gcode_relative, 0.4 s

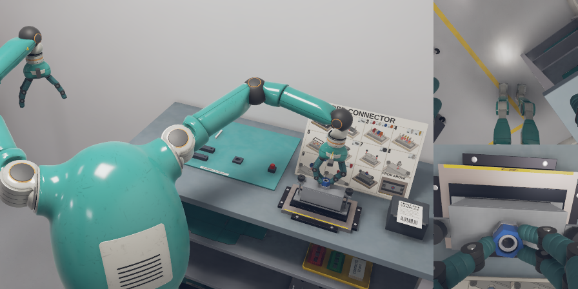R -142 -694 134, 1 1 -100, 70 71 1, 20, tips 0 -18 145, 12 20 146, -12 18 146. L 552 98 274, 0 0 -100, 0 -100 0, 126, tips 0 75 145, 12 -74 147, -12 -74 147. Base. Camera -999 208 1031, 73 -40 -55, -46 -89 4

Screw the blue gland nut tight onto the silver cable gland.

T1 G91 G1 X-0.3 Y1.0 Z-0.2 A0.0 B0.2 C-46.5 S4.8
